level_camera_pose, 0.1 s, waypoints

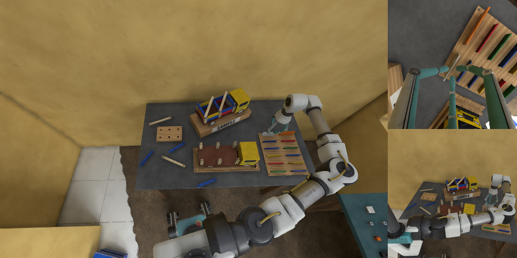R 495 935 516, 0 100 -1, 3 -1 -100, 23, tips 0 -18 200, 15 9 200, -15 9 199. Base. Camera 1812, -1 87 49, 100 1 0
R624734379500600499503499400023t500500500i500500500m500500500 B500500500

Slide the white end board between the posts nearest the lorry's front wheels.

R624737379500600499503499400023i501500500 B500499500
